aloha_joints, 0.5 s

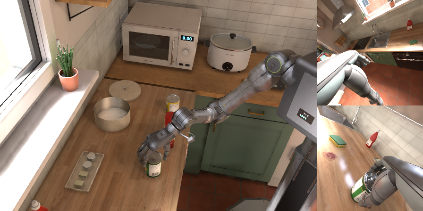R joints 11 26 115 14 -78 20, 623 -389 95, 17 -2 -99, 98 -13 17, 92, tips 18 0 148, 25 109 149, 5 110 149, -15 112 145, -33 114 127. L joints 23 135 124 119 -55 37, 442 406 598, 0 0 -100, -100 0 0, 114, tips 18 13 147, 25 -124 148, 5 -124 149, -15 -125 145, -33 -123 122. Torso joints 904. Camera 1155 352 1203, -45 -62 -65, -83 56 4
[0.397, 2.365, 2.162, 2.078, -0.953, 0.647, 1.00, 0.018, 0.013, 0.147, 0.025, -0.124, 0.148, 0.005, -0.124, 0.149, -0.015, -0.125, 0.145, -0.033, -0.123, 0.122, 0.187, 0.457, 1.999, 0.243, -1.357, 0.350, 0.80, 0.018, 0.000, 0.148, 0.025, 0.109, 0.149, 0.005, 0.110, 0.149, -0.015, 0.112, 0.145, -0.033, 0.114, 0.127, 0.904]

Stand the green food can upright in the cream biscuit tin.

[0.397, 2.365, 2.162, 2.078, -0.952, 0.647, 1.00, 0.018, 0.013, 0.147, 0.025, -0.124, 0.148, 0.005, -0.124, 0.149, -0.015, -0.125, 0.145, -0.033, -0.123, 0.122, 0.186, 0.457, 1.997, 0.243, -1.354, 0.349, 0.67, 0.018, 0.007, 0.148, 0.025, 0.101, 0.149, 0.005, 0.101, 0.149, -0.015, 0.102, 0.145, -0.033, 0.106, 0.129, 0.904]
